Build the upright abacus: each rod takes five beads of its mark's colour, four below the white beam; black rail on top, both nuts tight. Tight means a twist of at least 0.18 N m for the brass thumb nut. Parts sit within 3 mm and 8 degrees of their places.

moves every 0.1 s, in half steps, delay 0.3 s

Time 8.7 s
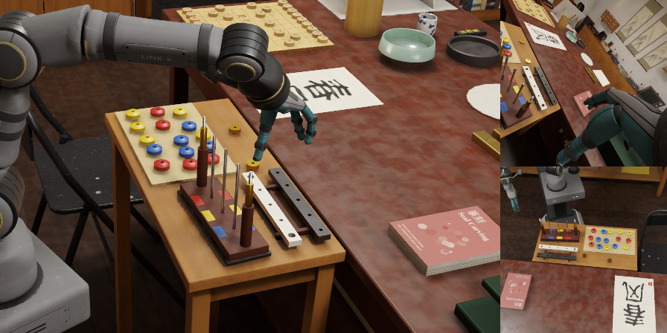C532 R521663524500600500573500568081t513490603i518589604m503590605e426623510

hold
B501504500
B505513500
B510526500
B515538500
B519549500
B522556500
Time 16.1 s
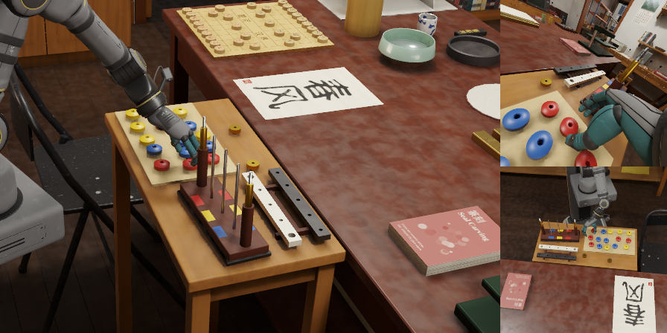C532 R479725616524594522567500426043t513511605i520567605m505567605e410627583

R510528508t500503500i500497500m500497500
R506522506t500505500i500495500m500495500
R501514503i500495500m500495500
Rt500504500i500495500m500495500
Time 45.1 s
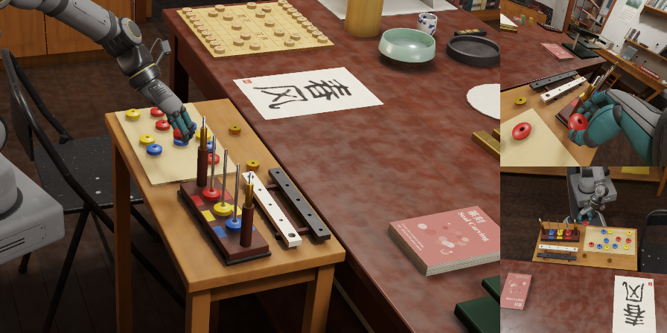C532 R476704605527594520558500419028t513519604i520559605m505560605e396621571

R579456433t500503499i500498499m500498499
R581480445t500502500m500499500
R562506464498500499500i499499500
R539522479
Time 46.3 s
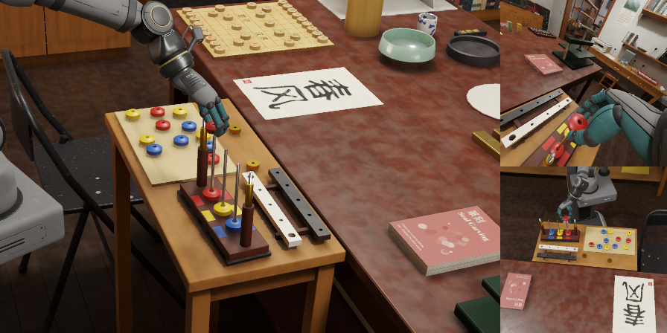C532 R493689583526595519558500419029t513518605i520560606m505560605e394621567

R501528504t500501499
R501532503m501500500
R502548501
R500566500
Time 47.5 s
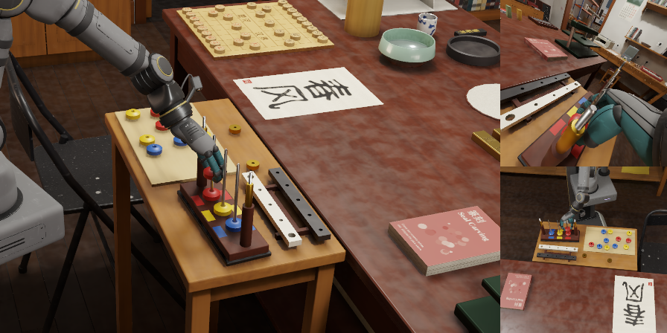C532 R493716584526595519558500418028t513519604i520559605m505560605e406623572

Rt500499500i500502500m500502500
R500500500t500498500i500502500m500502500
Rt500497500i500503500m500503500
Rt500496500i500505500m500504500
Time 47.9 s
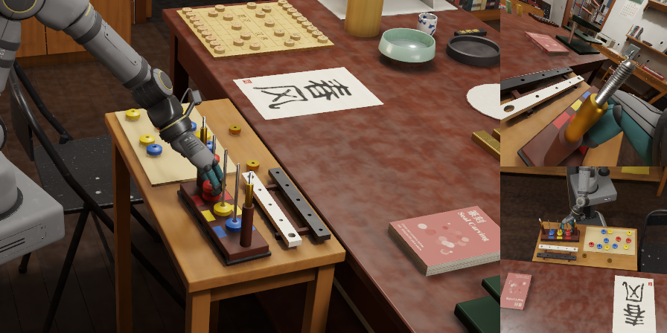C532 R493722584526595519558500419030t513518604i521560605m505560605e410625575

hold
hold
Ri499501500
hold
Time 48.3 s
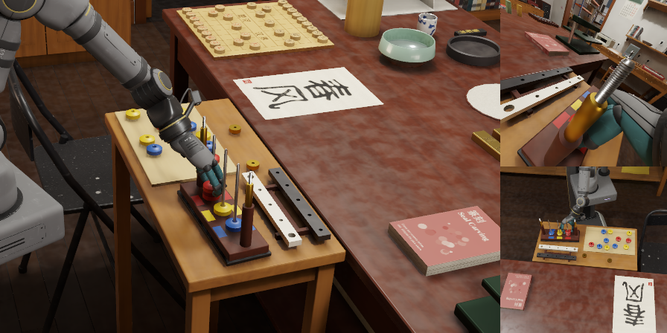C532 R493722584526595519558500419037t513514604i521564605m505564605e410625575

hold
R495482496
R484466492
R465460484
R447468482t500498500i500502500m500502500
R439480505
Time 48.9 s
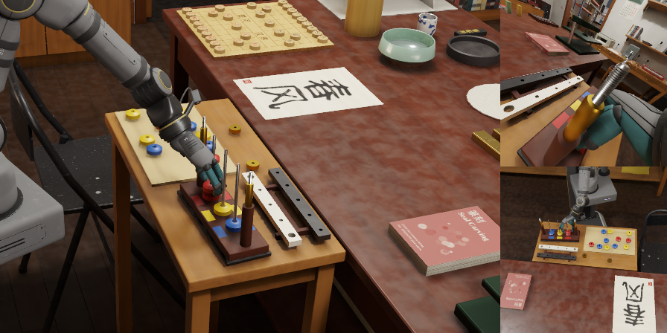C532 R493720584526595519558500418040t513513604i520566605m505565605e409625574

R438490536500502500500
R440498573499504502500
R443504597499506502500
R445506610499508502500
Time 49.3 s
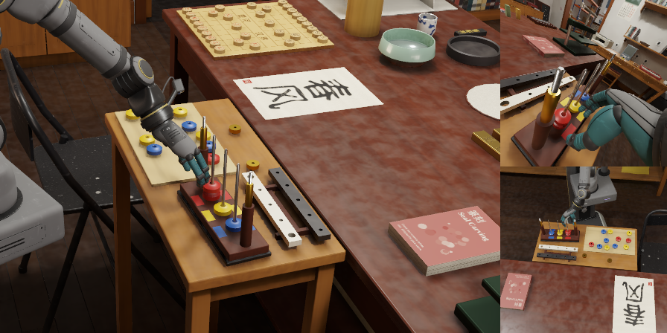C532 R483715583527594519558500419043t513512604i520567605m505567605e400622569

R445508615500510500500
R445508615500510500500
R445506615502508501500
R445506615501508503500
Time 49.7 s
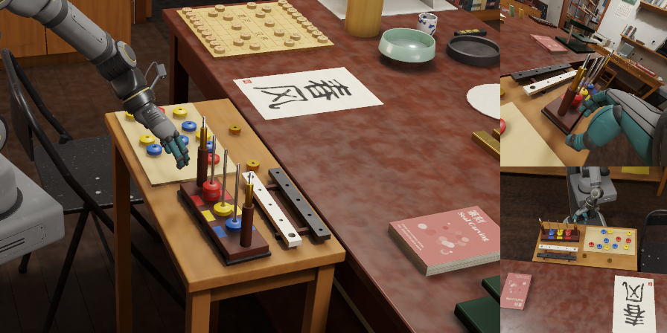C532 R473715599527595517555500416043t513511604i520567605m505567605e398622572

R446506613501508503500
R446508613500510500500
R448508613500510500500
R447506615500508500500
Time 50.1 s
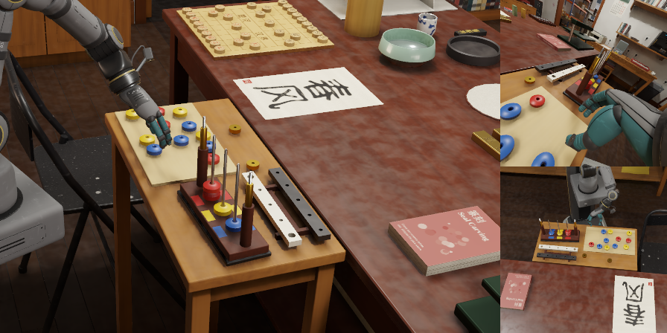C532 R463716620528595516550500413043t513511604i520567605m505567605e402624580

R446506613502508501500
R446506613502508501500
R447508611502508501500e499556580
R450512608500506500500
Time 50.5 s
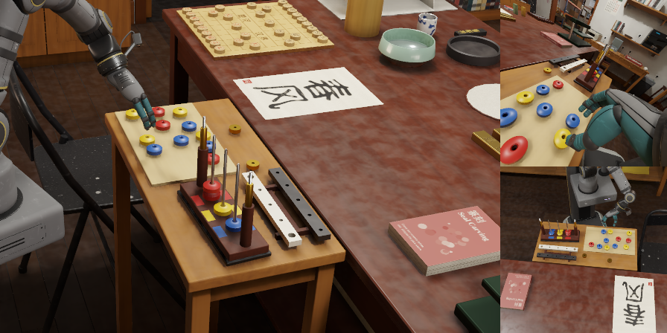C532 R454718640529595514545499410043t513511604i520567605m505567605e407630592

R457518599500504500500
R474530573
R491538546
R503532518
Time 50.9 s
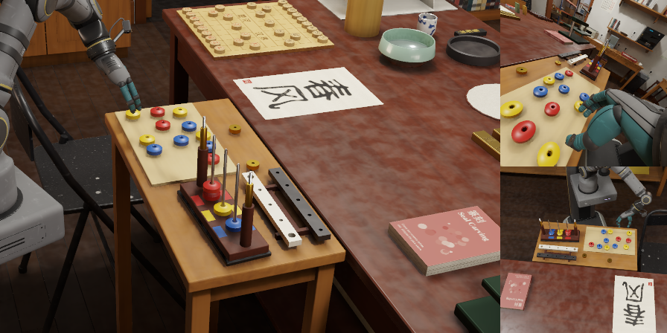C532 R444719660530595512540499408043t513511604i520567605m505567605e407639606

hold
hold
hold
hold
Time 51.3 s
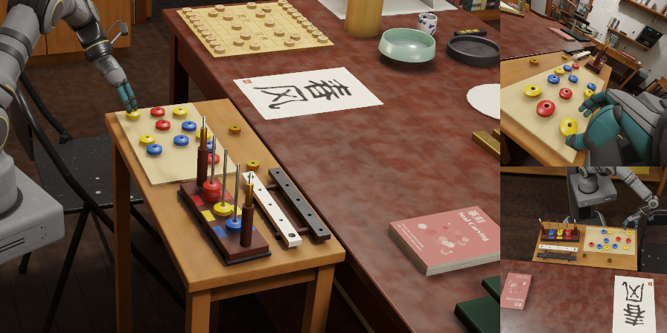C532 R442725668530595512539499408043t513511604i520567605m505567605e407649615

R504510501
R508520503
R512530502
R512528502t500503500i500497500m500497500
R508520501t500506500i500495500m500495500
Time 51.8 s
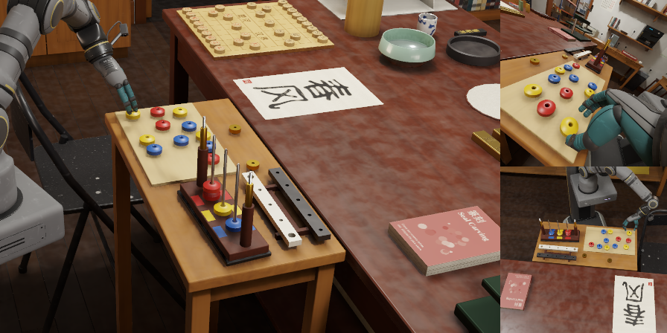C532 R442726668530595513540500408043t513511604i520567605m505567605e407649615

R504512501503500499500i500495500m500495500
R503504499t500505500i500495500m500495500
Rt500501500i500499500m500499500
Rt500505499i500497499m500497499
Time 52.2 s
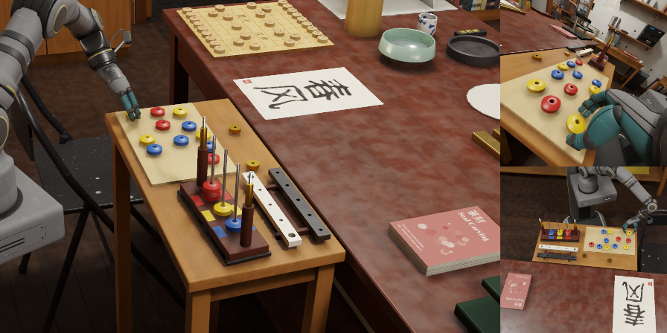C532 R444731669530595512540500408039t513514604i520565605m505565605e408652617

R501496498t501509498i500495499m500495498
R501480498
R502464494m500496499
R511450474t500508499
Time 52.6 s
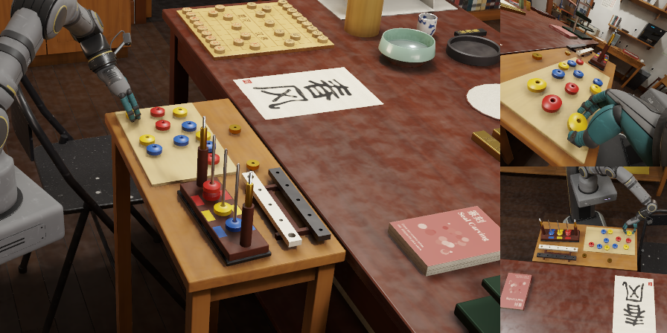C532 R444731669530594513540500408031t513518604i520561605m505561605e408652617

R519446449i499495500
R530446421i499495499m500496499
R537452401t501509498
R541456389t501507499i500496499m500497500
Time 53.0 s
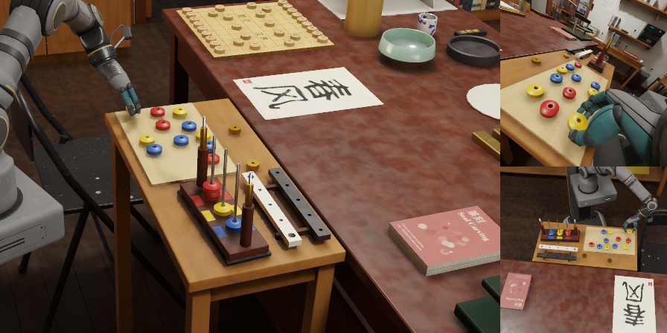C532 R444726668530594513540500408028t513519604i520560605m505559605e408649614

R543458383t500505499i500497500m500498500
R543458383
R543458383t500503500i499498500m500498500
R542458385t500502500m500499500
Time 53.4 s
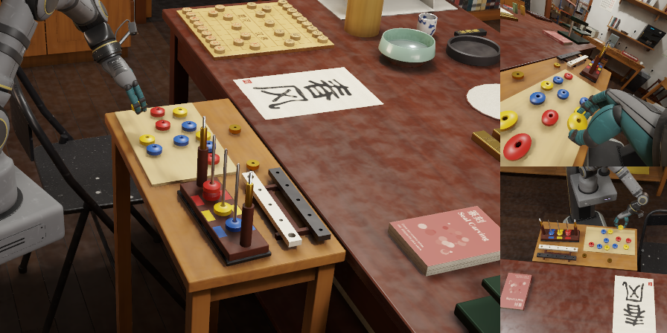C532 R450718652530594514540501408028t513519604i520560605m505559605e408636602

R542458385t500502500i500499500
R544458386t500502500m501500500
R544458386t500501500
R546458387
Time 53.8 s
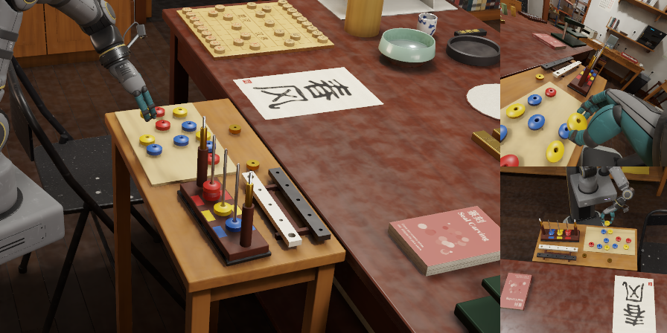C532 R457710631530594514540501408029t513518605i520560606m505559605e404626586

R546458387
R553458391
R558458395t501501500m499500500
R567458400
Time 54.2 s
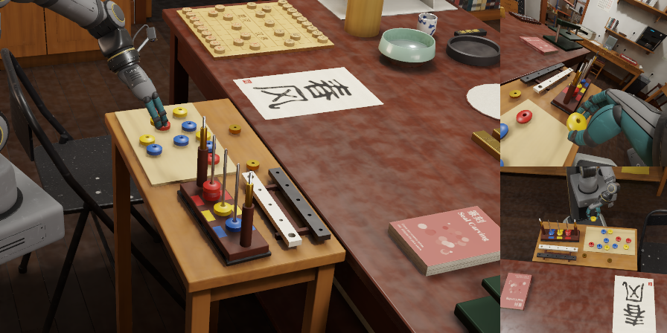C532 R465703611530594514540501408030t512518605i520560606m506560606e396622573

R576458405
R584460410i500500499
R590462418
R591466429
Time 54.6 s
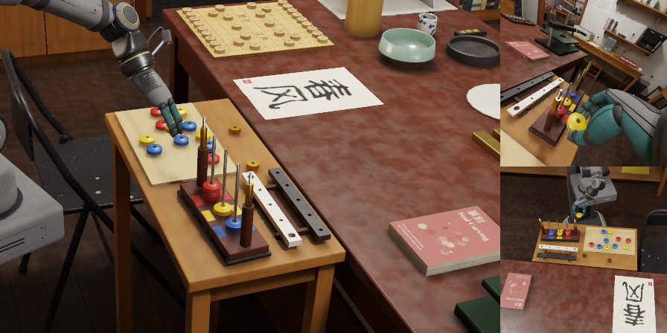C532 R475695592530594514540501408030t513518605i520560606m505560606e390621566

R586472442
R565492462t500502499i499499500m500499499
R541512478t500503499i499498500
R519518494t500504499m500498499
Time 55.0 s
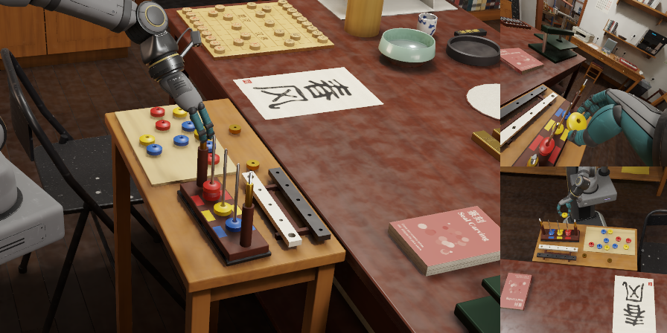C532 R490688577530595514540501408030t513518605i520561605m505560606e394621566

R507510498t500507499i500496500m500497500
R502502501t500510498i500495499m500496499
Rm500496499
Rt500508498
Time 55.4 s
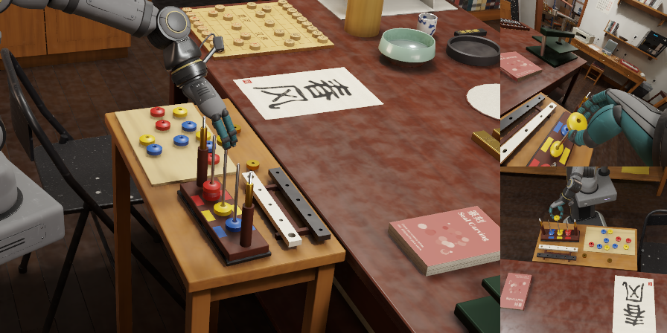C532 R499689571530595514540501408029t513519604i520561605m505559605e400622568

Rt500505499m500497499
R499508502i500497500
R499518504t500504500m500498500
R499528504
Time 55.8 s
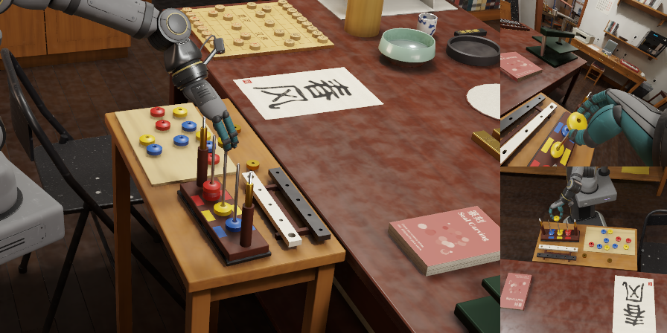C532 R499689571530594513540500408027t513520604i520560605m505559605e400622568

R499534502
R500550500t500504499m500499499
R500566500t500503500i499498500
R500580500t500502500i499499500m501499500
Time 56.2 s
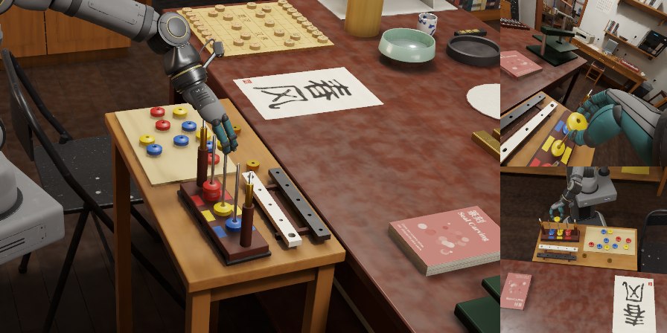C532 R498691572530594513539500408028t513519605i520560605m505559605e400622569

R500588500m501500500
R500590500t501501499
R502588501
R502574501
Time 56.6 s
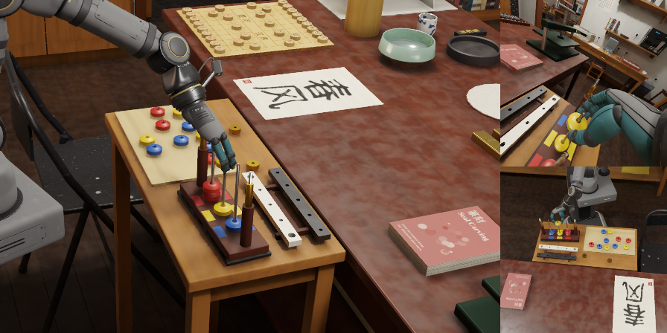C532 R498702572530594513539500408029t513519605i520560606m505559605e404623570

R500556500t500501500i500499500
R500532500
Rt500499500i500501500m500501500
Rt500499500m500502500
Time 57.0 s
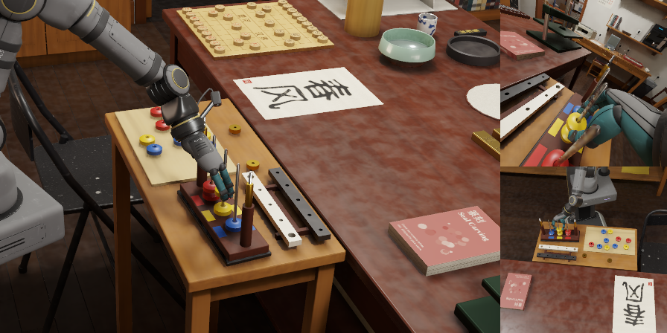C532 R498718572530594513539500408029t513518604i520560606m506559605e412626574

Rt500498500i500502500m500503500
Rt500497500i500503500m500503500
Rt500496500i500505500m500504500
hold
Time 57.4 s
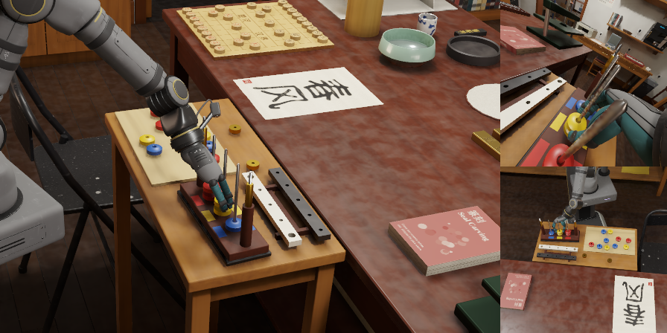C532 R498722572530594513540500408031t513517604i520561606m506560605e414627575

Ri500502500
hold
hold
hold
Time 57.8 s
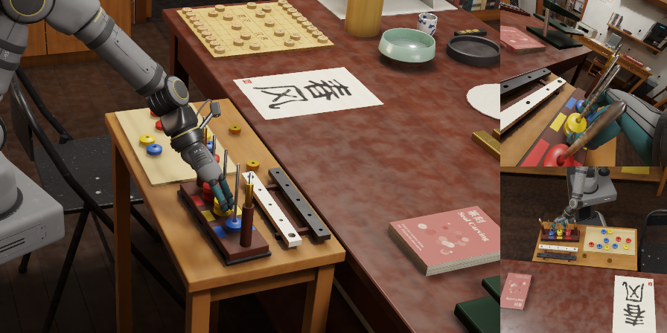C532 R498722572530594513540500408039t513514604i520566606m506564605e414627575

R492482497
R482466492
R463460486
R446468484t500498500i500502499m500503500
R438482509
R438490541499502502500t500498500i500501500
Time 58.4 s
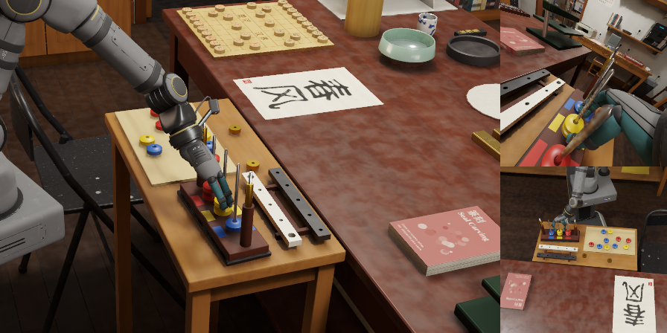C532 R497719571530594514540500408040t513513604i520566606m506565605e411626574

R443500578499504502500
R449506603499508502500
R455510618499510502500
R459510623499510502500
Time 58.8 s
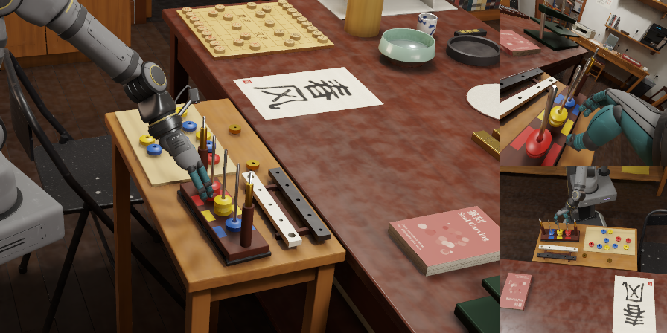C532 R487715572531594513539500408044t513512604i520568605m506568605e402622570

R463510625499510502500
R467510626500510500500
R471510625500510500500
R475508627500508500500
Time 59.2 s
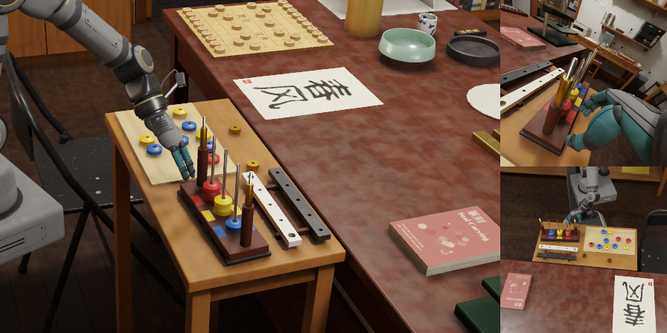C532 R478716591531595511534500406044t513511604i520567605m506568605e403623575

R480508626499508502500
R483508627502508501500e526546576
R489514623502508501500
R493518611502506501500
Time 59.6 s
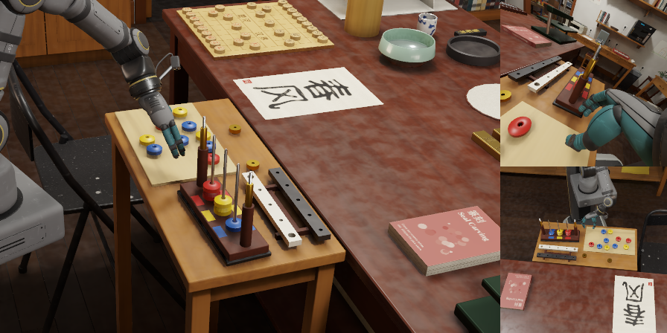C532 R473718614531595509528499404044t513511604i520567605m506568605e408627586

R501532580
R508540547
R508534520
hold
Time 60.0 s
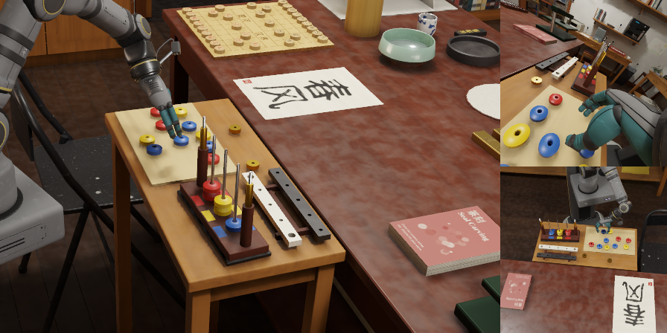C532 R470720636531595507523500403044t513511604i520567605m506568605e413637599

hold
hold
R507510498
R513522500501500498500
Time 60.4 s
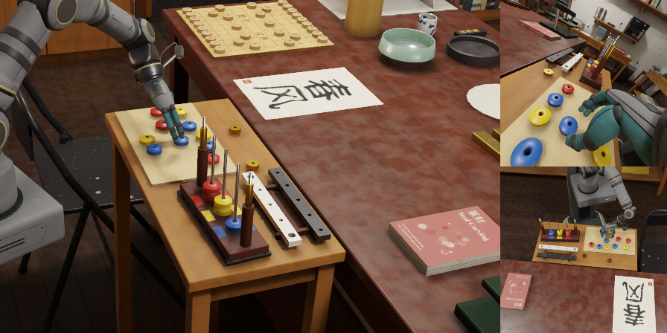C532 R471725642531595507523500403044t513511604i520567605m506568605e416642604

R515530499
R515528501t500503500i500497500m499497500
R509520499t500506500i500495500m499495500
R504510499i500495500m500495500
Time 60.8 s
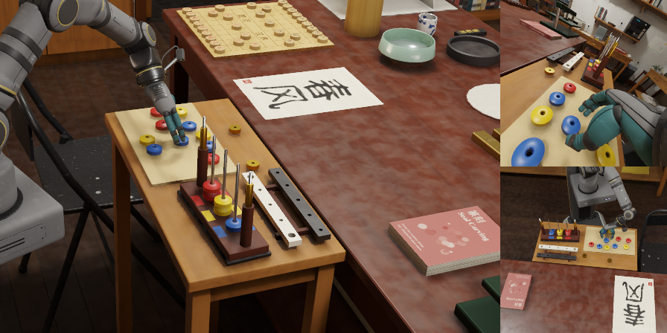C532 R473728642532595507523500403044t513511604i520567605m506568605e416643605

R501504498t500505500i500495500m500495500
Rt500501500i500499500m500499500
Rt500505499i500497499m500498499
R502496501t501509498i500495499m500496499
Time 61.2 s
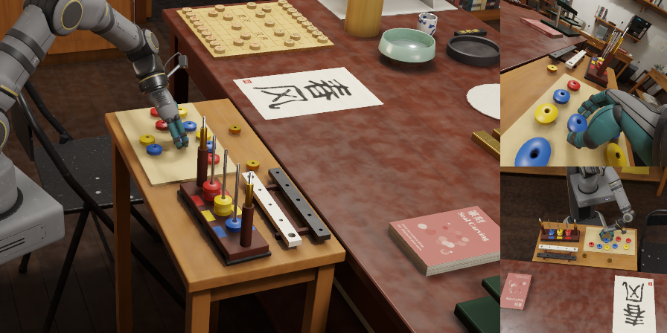C532 R474731642532594508523500403034t513516604i520563606m505563605e418645606

R503480499t500507499m500497499
R504460495t500504500i500497500m500498500
R513440481t500505500i499496500m500498500
R524426466t501506499
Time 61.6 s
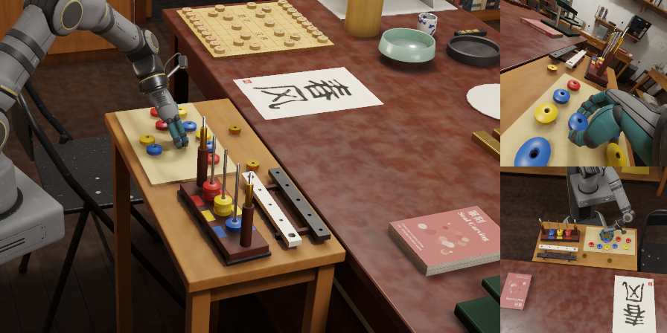C532 R474731642532594508523500403029t513519604i520560605m505561605e418645606

R541418446t501508498i499495499m500496499
R553414429t501506499
R560414419t501505499i500496499m500497499
R560416414t501504500m500498500
